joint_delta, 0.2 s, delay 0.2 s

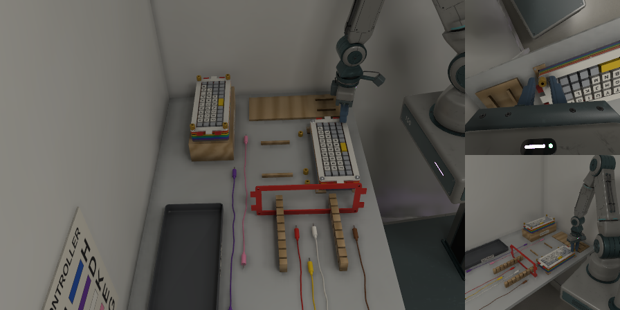R joints 46 29 14 141 -32 13 22, 322 -174 60, 0 0 -100, 41 91 0, 26. Torso joints 553. Base. Camera 739 930 980, -4 -73 -68, -99 12 -7

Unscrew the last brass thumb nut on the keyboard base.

R424492416500682486811500 B500500500
